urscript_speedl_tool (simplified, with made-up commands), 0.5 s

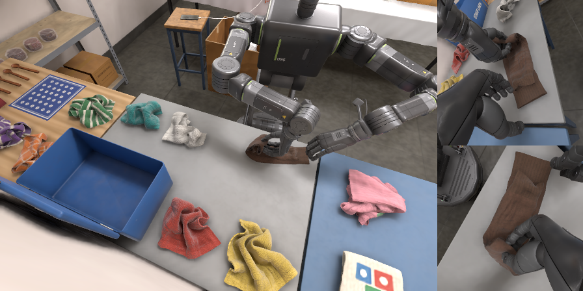R 182 668 451, -71 61 37, 54 80 -28, 3, tips 16 38 123, 20 58 125, 4 56 125, -13 52 122, -27 54 109. L 379 663 405, 0 100 0, 100 0 1, 55, tips 14 -12 125, 21 -82 125, 4 -82 126, -13 -82 122, -28 -85 109. Base. Camera 1514, 0 84 54, 100 0 0

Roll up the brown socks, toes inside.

right: speedl(in_tool([-0.001, 0.025, 0.005, -0.01, -0.05, -0.05]), a=5)
right: rq_move(255)
right: set_thumb([0.000, 0.000, 0.000])
right: set_index([0.000, 0.000, 0.000])
right: set_middle([0.000, 0.000, 0.000])
right: set_ring([0.000, 0.000, 0.000])
right: set_little([0.000, 0.000, 0.000])
left: speedl(in_tool([0.000, 0.000, 0.000, 0.00, 0.00, 0.00]), a=5)
left: rq_move(108)
left: set_thumb([0.000, 0.000, 0.000])
left: set_index([0.000, 0.000, 0.000])
left: set_middle([0.000, 0.000, 0.000])
left: set_ring([0.000, 0.000, 0.000])
left: set_little([0.000, 0.000, 0.000])
set_base([0.000, 0.000, 0.000])
